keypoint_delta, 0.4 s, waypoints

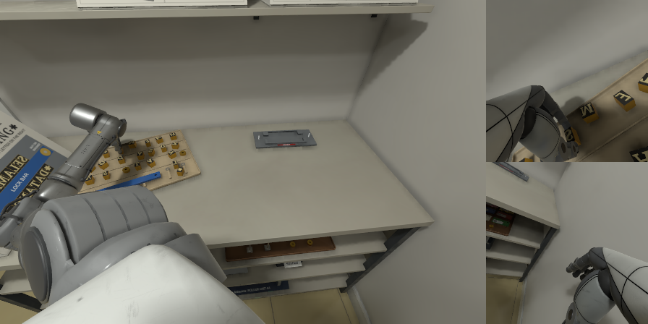R 533 463 -70, 0 100 0, 42 0 91, 104, tips 9 -10 133, 25 112 135, 6 113 135, -11 113 131. L -516 545 667, 0 100 0, 45 0 -90, 10, tips 15 -31 134, 17 -68 135, 7 -47 79, -11 -44 70. Base. Head 50 43. Camera 1374, 0 68 73, 100 0 0

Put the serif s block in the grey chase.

R500500499500500501500500501t500500500i500500500m500500500r500500500 L526460504495501509504500491t501484495i503516495m500500496r500500496 B500500500
